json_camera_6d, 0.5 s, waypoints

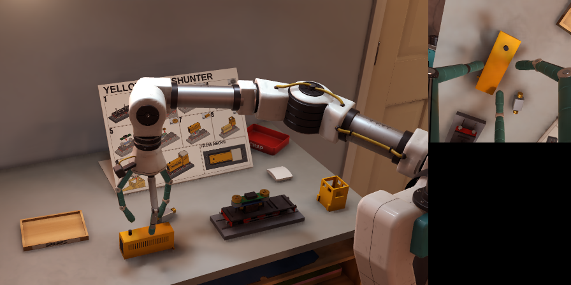R -155 182 1316, -6 88 48, -33 -47 82, 61, tips 0 -37 200, 32 19 199, -32 18 199. Camera 878, 5 -87 -48
{"arm": {"position": [-0.155, 0.182, 1.316], "rotation": [-0.942, 0.114, -0.316, -0.331, -0.470, 0.818], "gripper": 0.061, "thumb": [0.000, -0.037, 0.200], "index": [0.032, 0.019, 0.199], "middle": [-0.032, 0.018, 0.199]}}

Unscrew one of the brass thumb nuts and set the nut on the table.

{"arm": {"position": [-0.084, 0.153, 1.334], "rotation": [-0.697, -0.377, 0.610, 0.716, -0.303, 0.630], "gripper": 0.030, "thumb": [0.000, -0.021, 0.199], "index": [0.019, 0.011, 0.198], "middle": [-0.018, 0.011, 0.198]}}
